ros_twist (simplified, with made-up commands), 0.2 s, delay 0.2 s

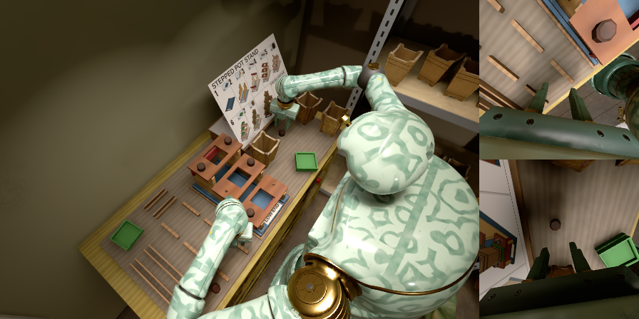R 484 -330 911, -1 0 -100, -98 -20 0, 40. L 335 193 913, 0 0 -100, -84 -54 0, 40. Base. Camera 148 371 1739, 37 -44 -82, -79 -61 -3

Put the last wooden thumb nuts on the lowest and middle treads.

right_twist: {linear: {x: 0.014, y: -0.053, z: -0.065}, angular: {x: 0.00, y: -0.04, z: 0.84}}
right_gripper: {position: 0.040}
left_twist: {linear: {x: -0.024, y: 0.134, z: -0.042}, angular: {x: -0.02, y: -0.02, z: 1.56}}
left_gripper: {position: 0.040}
cmd_vel: {linear: {x: 0.000, y: 0.000}, angular: {z: 0.00}}
